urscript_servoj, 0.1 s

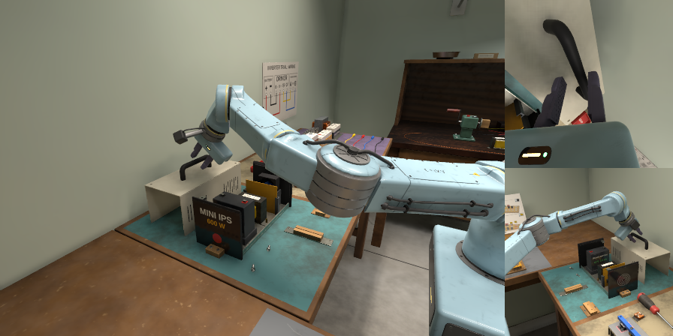R joints -46 83 -104 73 82 83 37, 782 153 967, 64 0 -77, 77 0 64, 32. Torso joints 455. Camera 276 684 1209, 48 -79 -37, -86 -52 -1
servoj([-0.8087, 1.4474, -1.8165, 1.2726, 1.4297, 1.4482, 0.6542])
rq_move(142)
set_torso([0.455])

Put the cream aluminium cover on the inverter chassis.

servoj([-0.7961, 1.4670, -1.8033, 1.2528, 1.4559, 1.4212, 0.6715])
